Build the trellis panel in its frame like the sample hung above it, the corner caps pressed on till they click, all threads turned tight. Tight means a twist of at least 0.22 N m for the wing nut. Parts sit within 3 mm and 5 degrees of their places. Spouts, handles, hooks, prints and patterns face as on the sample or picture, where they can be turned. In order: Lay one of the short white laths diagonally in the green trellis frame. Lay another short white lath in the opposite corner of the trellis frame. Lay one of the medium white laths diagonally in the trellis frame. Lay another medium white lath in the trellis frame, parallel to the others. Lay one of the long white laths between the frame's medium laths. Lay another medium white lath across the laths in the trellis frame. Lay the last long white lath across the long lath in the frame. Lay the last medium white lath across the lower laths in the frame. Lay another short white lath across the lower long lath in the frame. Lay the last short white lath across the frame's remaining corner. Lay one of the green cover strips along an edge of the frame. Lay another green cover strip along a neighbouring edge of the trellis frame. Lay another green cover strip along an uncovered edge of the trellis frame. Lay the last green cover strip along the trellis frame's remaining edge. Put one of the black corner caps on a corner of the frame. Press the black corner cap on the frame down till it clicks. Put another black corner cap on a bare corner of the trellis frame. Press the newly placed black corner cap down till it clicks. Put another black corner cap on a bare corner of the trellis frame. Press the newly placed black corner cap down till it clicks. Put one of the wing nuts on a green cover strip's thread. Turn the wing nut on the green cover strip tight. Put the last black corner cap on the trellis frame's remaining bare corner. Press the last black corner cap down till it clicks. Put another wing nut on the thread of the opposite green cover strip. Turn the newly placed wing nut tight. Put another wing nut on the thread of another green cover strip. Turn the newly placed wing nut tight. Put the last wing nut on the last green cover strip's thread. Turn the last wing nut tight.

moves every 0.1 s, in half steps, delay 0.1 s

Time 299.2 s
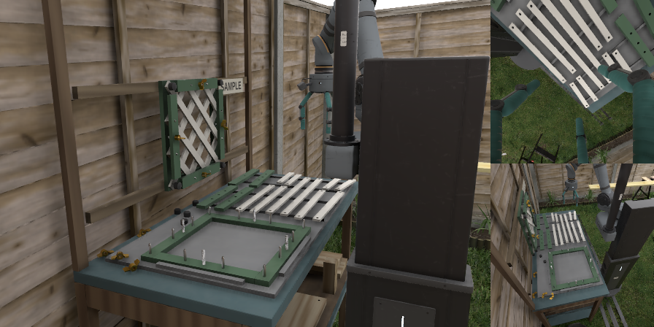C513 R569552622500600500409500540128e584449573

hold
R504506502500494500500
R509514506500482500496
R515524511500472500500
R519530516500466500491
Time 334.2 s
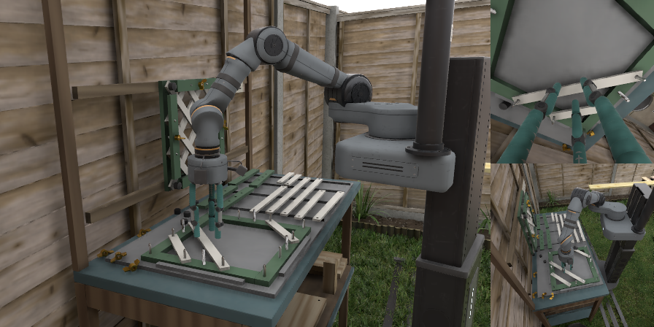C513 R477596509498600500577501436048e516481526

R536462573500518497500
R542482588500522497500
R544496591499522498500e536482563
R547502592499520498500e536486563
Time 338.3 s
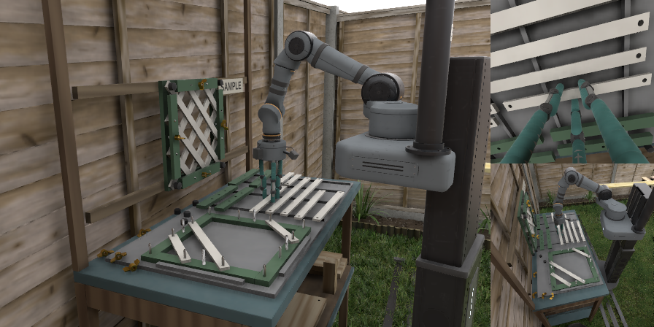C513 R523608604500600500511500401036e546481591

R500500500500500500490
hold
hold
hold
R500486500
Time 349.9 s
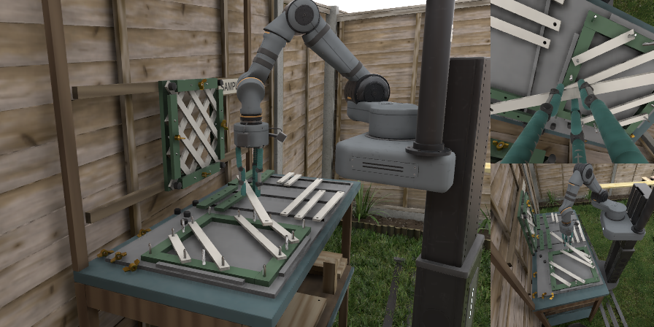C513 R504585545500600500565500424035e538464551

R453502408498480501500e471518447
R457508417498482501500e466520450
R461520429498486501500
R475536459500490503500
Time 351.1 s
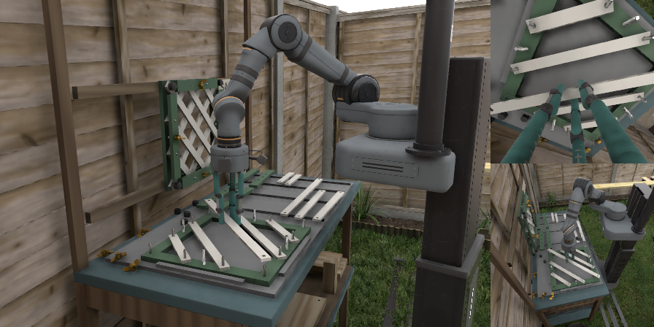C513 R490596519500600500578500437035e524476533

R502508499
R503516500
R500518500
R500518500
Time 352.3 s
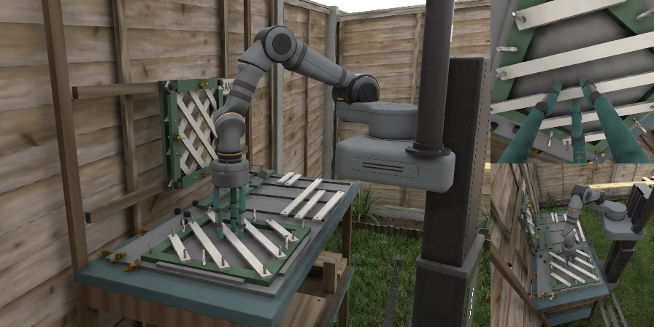C513 R491606520500600500578500437048e521483532

hold
R500488500
R504472502
R518454514500504500500
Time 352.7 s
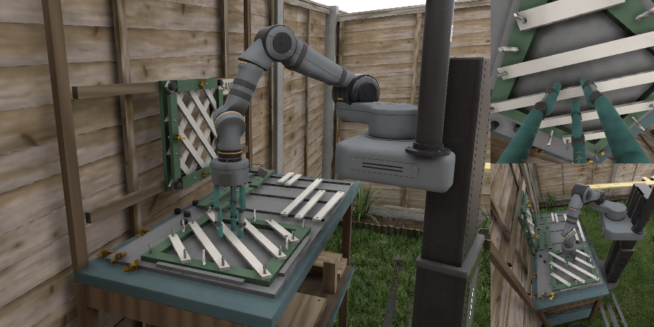C513 R491604520500600500578500437048e521482532

R536444529500510500500
R557460548502516499500
R575484562502520499503
R581498567499524498500
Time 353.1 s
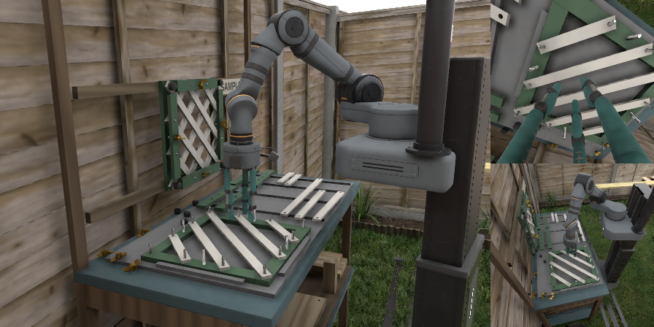C513 R500595527499600501572501431048e529472537

R583500570499524498500
R582500572502524499500
R582500572502524499500e552486544
R578502574500524497500e554490550
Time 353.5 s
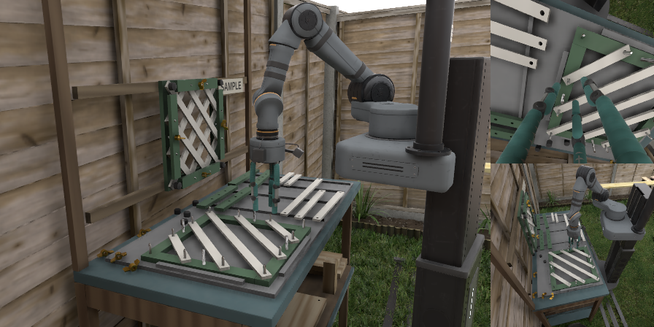C513 R518595543499600501558501418051e540467547

R577500575499524498500e542490554
R572500579499524498500e541488557
R568500584502524499500
R568502584502524499500
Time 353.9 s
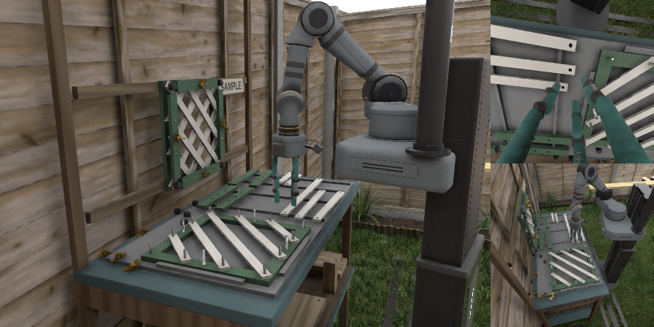C513 R535595560500600500542500409051e551465559

R572500581499524498500e558500559
R577500575499524498500e576500554
R585500566502522499500e577500541
R594500555502522499500e581498533
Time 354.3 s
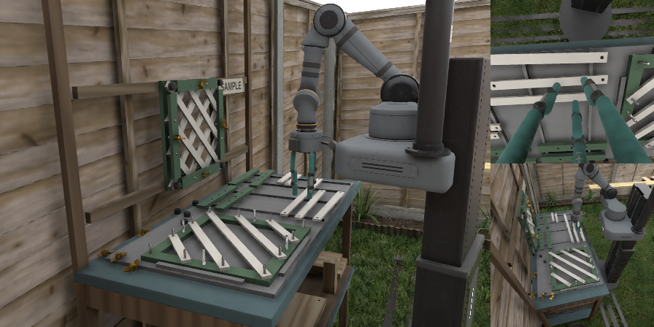C513 R551595577500600499525499403051e564464572

R595500545502522499500e569494534
R586506536500520500500e554500533
R570512531500516500500e542506531
R539520519
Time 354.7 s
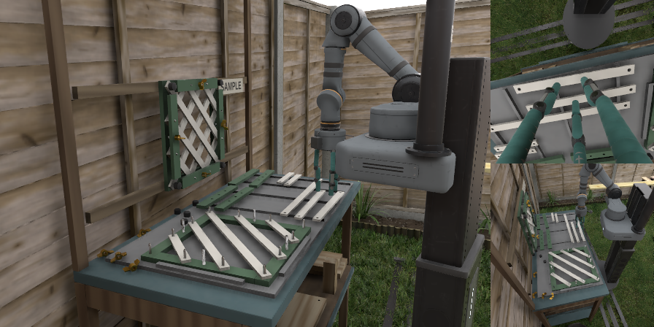C513 R571596587500600500509500400051e579464580

R512524506500504500500
R497518500
R497506500
Re510502490
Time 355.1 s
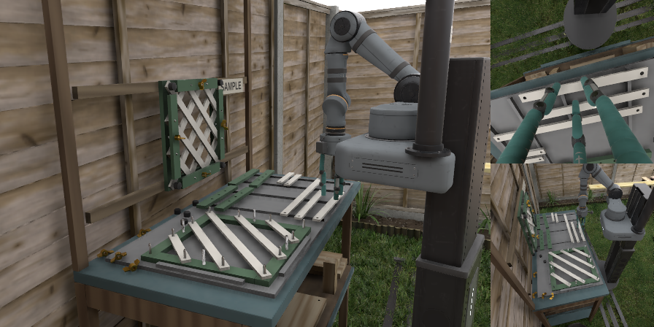C513 R574600588500600500506500400051e580468584

hold
hold
hold
R500508500500498500500
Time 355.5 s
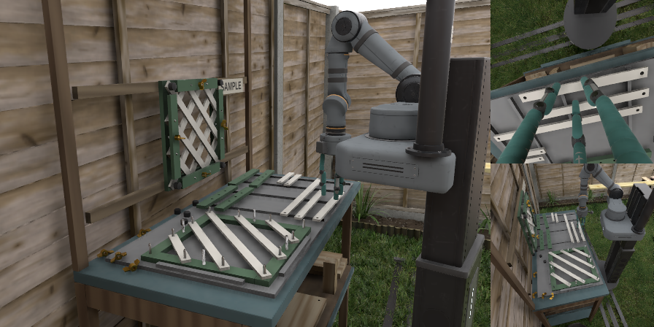C513 R574600588500600500506500400051e581468583

R502516499
R500524500e481522511
R498528501
R498526501
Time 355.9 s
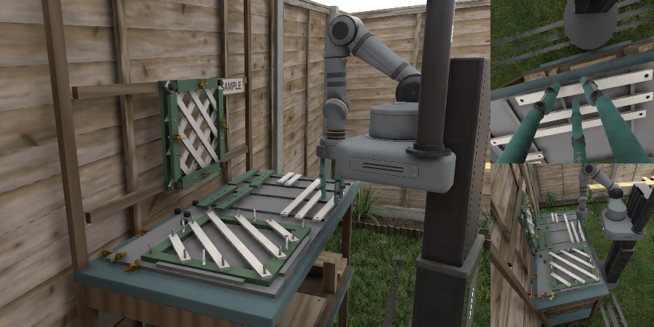C513 R574604588500600500507500400051e579471585

R500518500
R502508499
hold
hold
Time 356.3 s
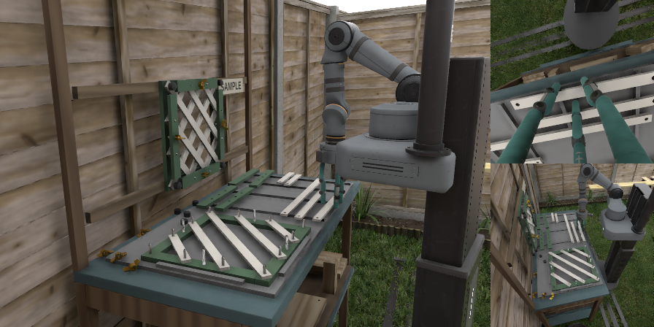C513 R574608588500600500507500400051e577475586

R500500500500500500460
R502500499500500500460
R500500500500500500460
R500500500500500500460
R500500500500500500463
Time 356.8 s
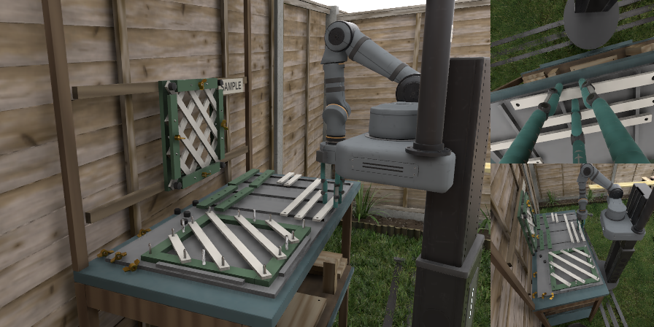C513 R574608588500600500507500400037e577475586

hold
hold
hold
hold
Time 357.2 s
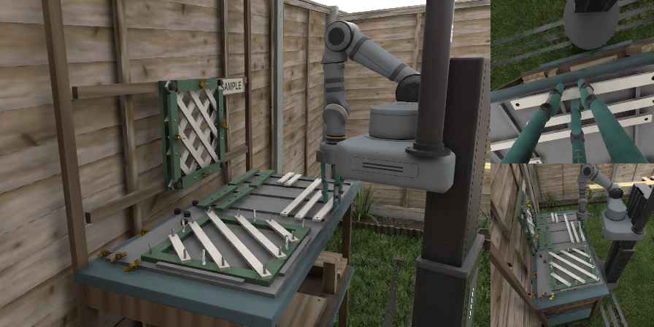C513 R574608588500600500507500400035e577475586

hold
R500488500
R500472500
R497448500
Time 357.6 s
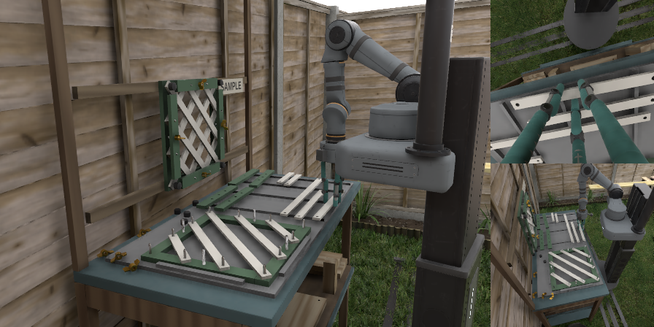C513 R574606588500600500507500400035e577474586

R496432498
R493444493499502498500
R486466488499504498500
R482476489500506500500
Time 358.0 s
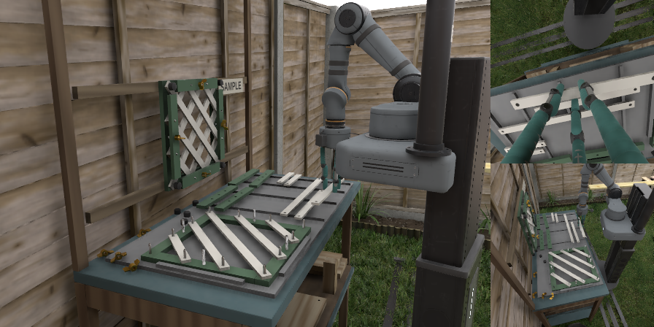C513 R573594587500600500506500400035e583463581

R480476490
R483476487500504500500
R472480478500508500500
R443488462500514500500
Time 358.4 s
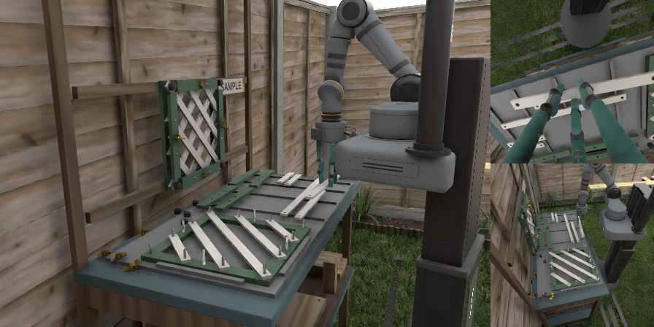C513 R569588584500600500502500400035e583458576

R420494447500520500500e463506455
R411498439500522500500e460510452
R411498436498522501500
R411498439497522502500
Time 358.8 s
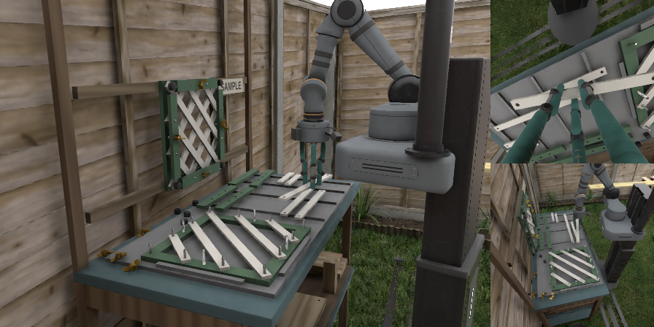C513 R552587573501600501487501401035e576459567

R410502441498522501500
R411502439498522501500
R413500437500522503500
R412498440500522503500
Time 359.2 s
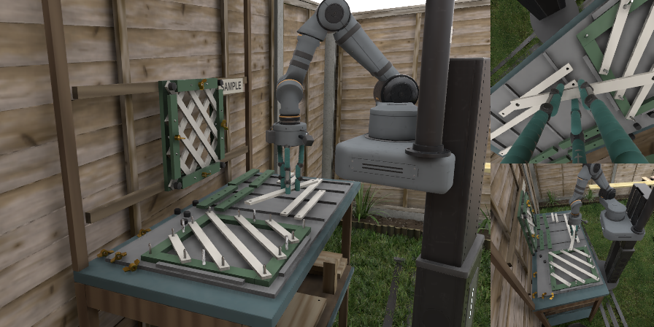C513 R532587559501600500470501404035e563462560

R412500440498522501500
R412500440498522501500
R412500440500522503500
R412500440500522503500
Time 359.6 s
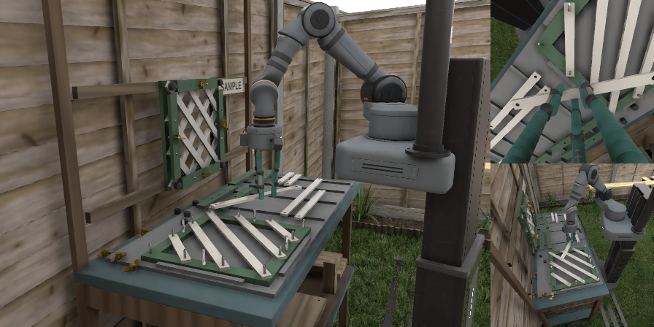C513 R513587546501600500454500411035e550466553

R412500440500522503500
R413502442500522503500
R428512451500518503500
R456532470500510503500
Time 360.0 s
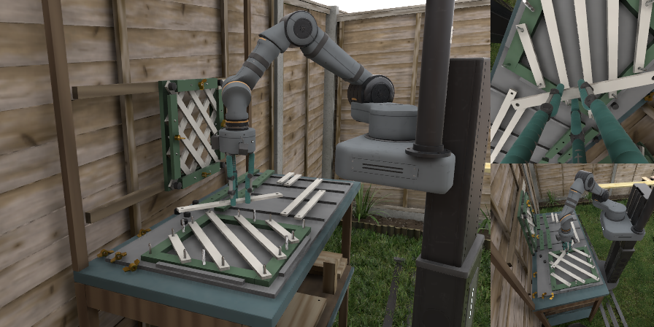C513 R494588533500600500440500420035e537472545

R482542489
R497536500
R501522502
R500510500500500500500
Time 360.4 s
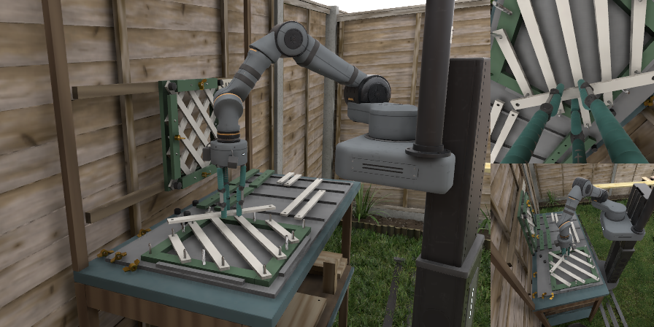C513 R490595530500600500438500422035e530479542

R500504500e503508500
hold
hold
hold
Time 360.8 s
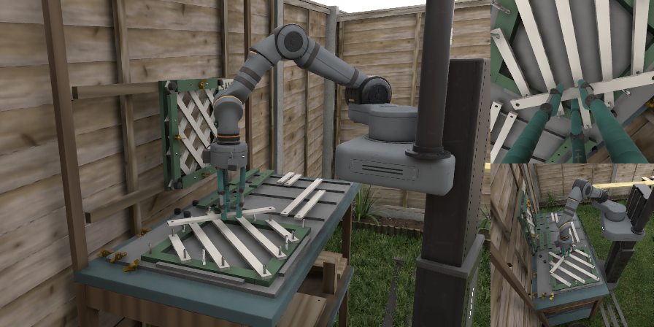C513 R490596530500600500438500422035e530481542

hold
R500508500
R502514499
R500514500
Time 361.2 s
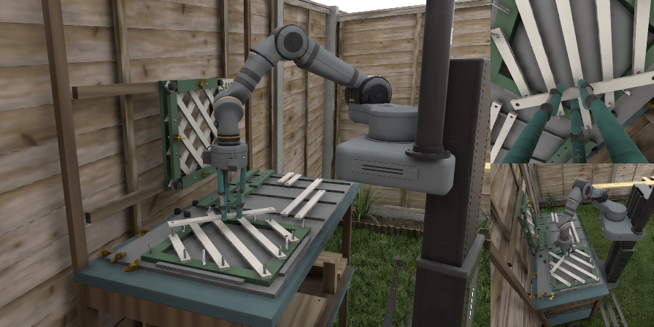C513 R490597530500600500438500422035e530481542

R500514500
R500518500
R500522500
R500522500
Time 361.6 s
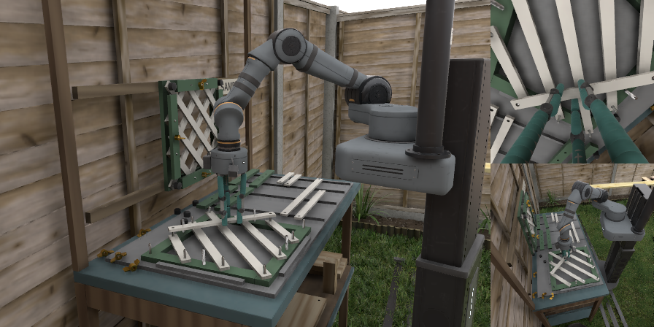C513 R490601530500600500438500422035e529483542

R500518500500500500513
R500510500
hold
hold
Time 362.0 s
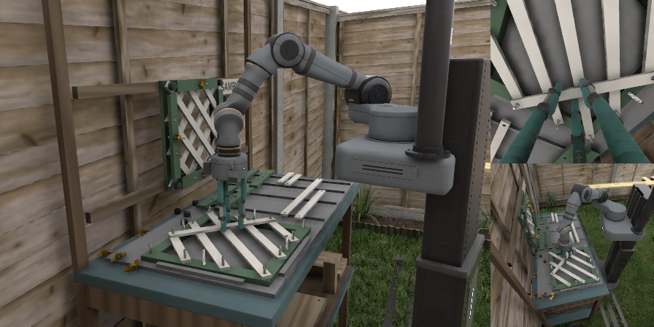C513 R490604530500600500438500422048e527486541

hold
hold
R500488500
R501472502
R509452513500498500500
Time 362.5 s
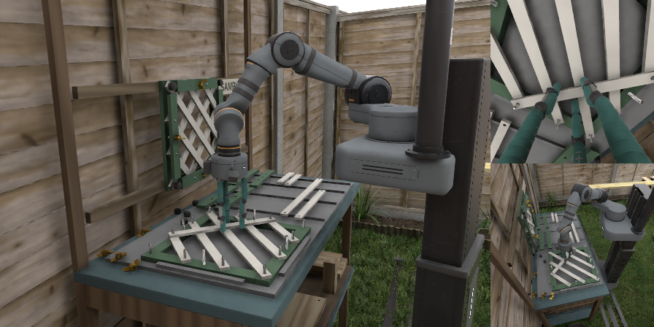C513 R490603530500600500438500422048e528485541

R523440528500494500500
R539452551500486500500
R555474572500482497500
R563492583500480497500
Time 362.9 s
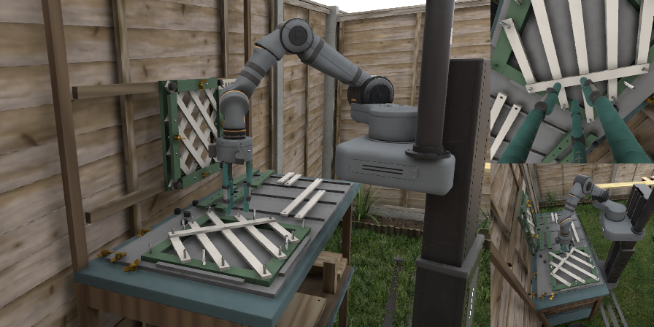C513 R495592536499600500442499418048e535476546

R562498586499478498500
R565500586500478500500
R565500586502480499500
R564502585502480499500
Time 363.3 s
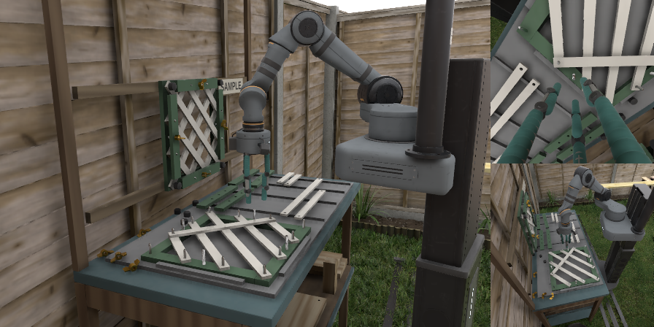C513 R508591555499600499456499410048e545471557

R563500583502478499500
R564500585500478497500
R564500585500480497500
R564502585502480499500e549498551
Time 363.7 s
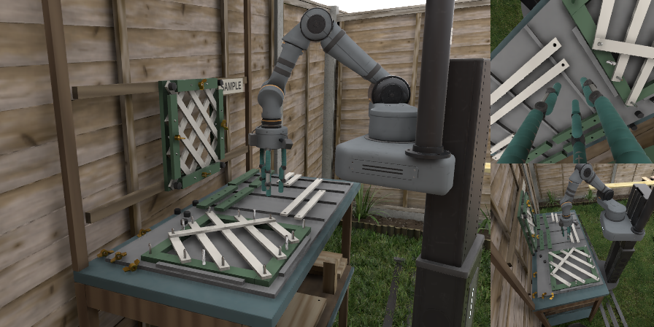C513 R522591574500600500471500404048e554468569

R564500585502478499503e554500547
R566500583502478499503
R564500585500478500500
R562500586500480500500
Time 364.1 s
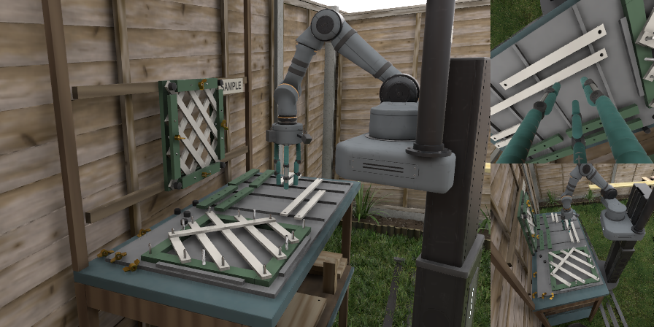C513 R537591592500600500487500401051e565467580

R563500587502480499500
R564500585502478499500
R561504577502480499500
R543522555502486499500
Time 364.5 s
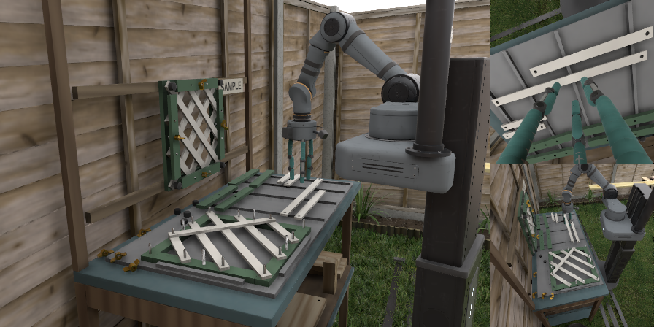C513 R551591611500600499503499400051e575468591

R522538531502492499500
R508538514
R501530504503498500500
R500516500
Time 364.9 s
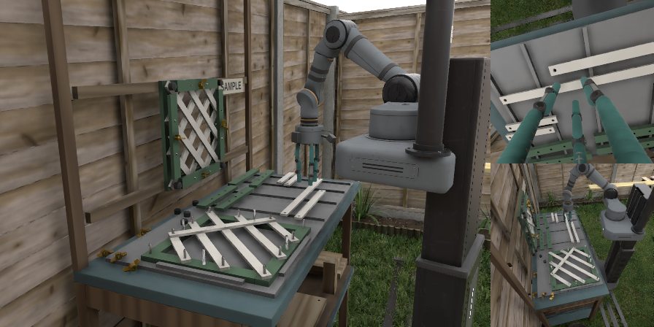C513 R557598619500600499510499401051e578473598

R500506497
hold
hold
hold
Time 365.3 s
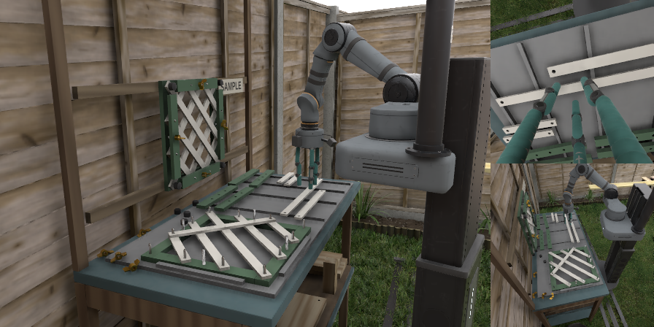C513 R557600619500600500511500401051e577474599

R500508500
R498516501499500498500
R498524501
R497530500
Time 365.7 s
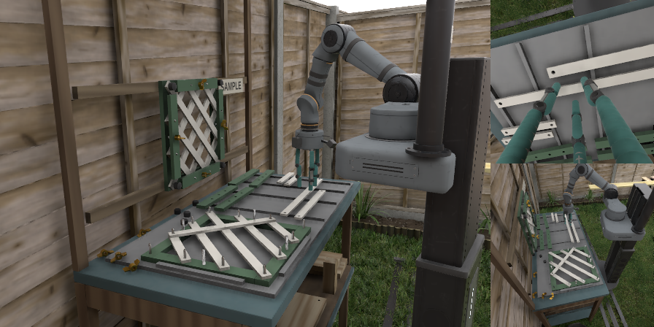C513 R557602619500600500511500401051e576476599

R497526500
R500518500
R500510500
hold
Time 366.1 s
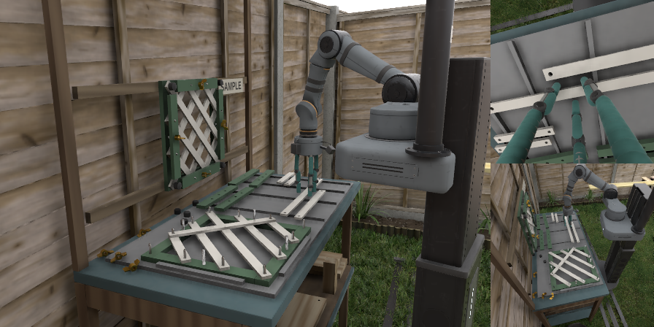C513 R557607619501600500511500401051e574480601

hold
R502498499500500500460
R502500499500500500460
R500500500500500500460
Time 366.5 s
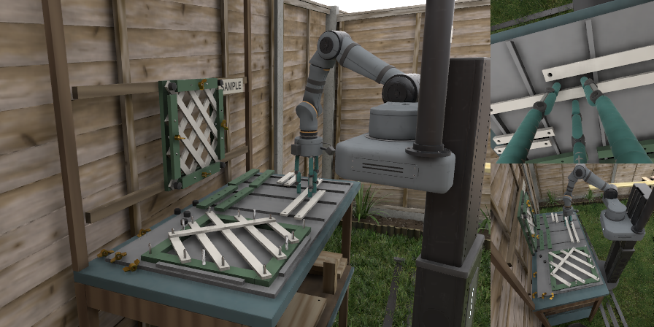C513 R557608619500600500511500401046e574480601

R500500500500500500460
R498500501500500500462
R500500500
hold
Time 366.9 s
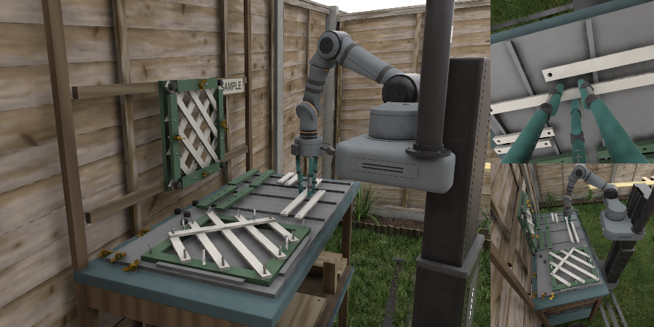C513 R557608619500600500511500401036e574480601

hold
hold
hold
R500488500
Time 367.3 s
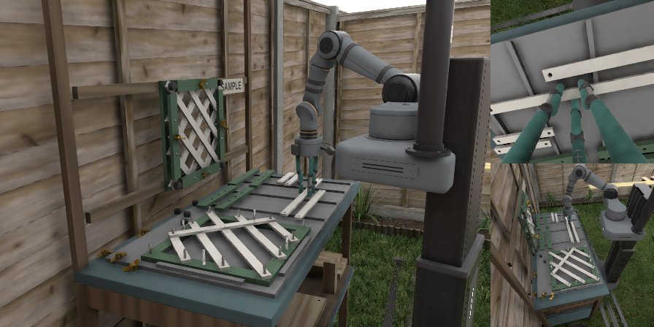C513 R557608619500600500511500401035e574480601

R500470500e513482488
R500446500e520466480
R500428497e523448474
R491422481500504500500e519442461
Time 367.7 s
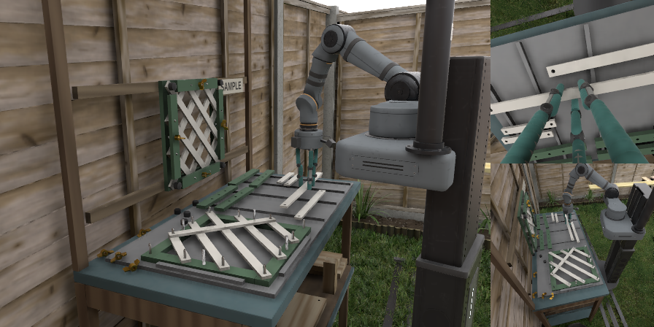C513 R557599619500600500511500401035e577476599

R479426464499508498500e510450453
R466448440499514498500e494462450
R456474419498518501500e475472452
R447492407498520501500e466484450
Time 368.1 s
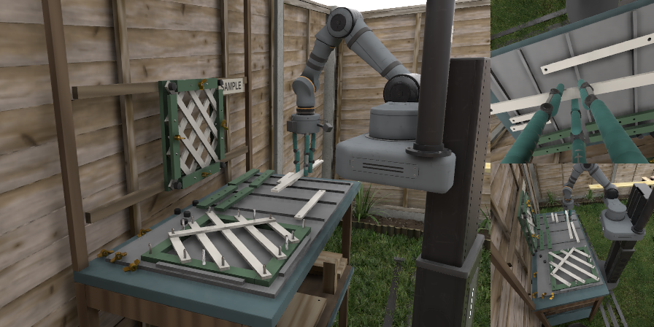C513 R552586609500600501503501400035e579465589

R445498407497520500500
R449500406497520500500
R449502406498518501500
R446500406498518501500
